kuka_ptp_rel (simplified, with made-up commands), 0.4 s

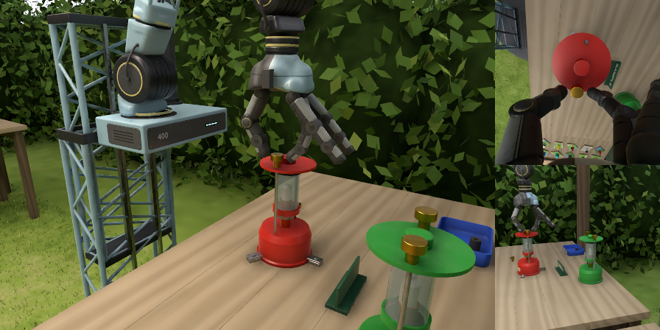R joints -8 16 -24 122 9 44 -28, 563 -116 250, -1 0 -100, 99 11 -1, 35, tips 0 -31 176, 30 125 157, 0 28 178, -30 123 159. Torso joints 568. Camera 876 -686 426, -53 79 -31, 83 56 0

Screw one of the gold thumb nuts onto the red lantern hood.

PTP_REL {A1 5.93, A2 -0.25, A3 6.80, A4 0.41, A5 -2.35, A6 -1.10, A7 -31.07}
GRIP(24.5)
SET_thumb({thumb_x 0.0, thumb_y 6.6, thumb_z 0.1})
SET_middle({middle_x 0.0, middle_y -6.2, middle_z 0.1})
